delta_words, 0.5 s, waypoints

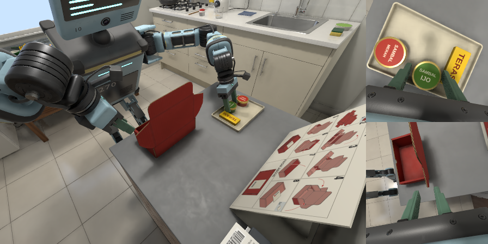R -170 304 307, 29 90 32, 69 3 -72, 30. L 203 498 610, 27 94 -20, -59 0 -81, 65. Base. Camera 532, -4 70 72, 100 5 0

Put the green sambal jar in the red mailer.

R right 0 L left 2 up 23 away 3 tipaway 0 close 18 B500500500
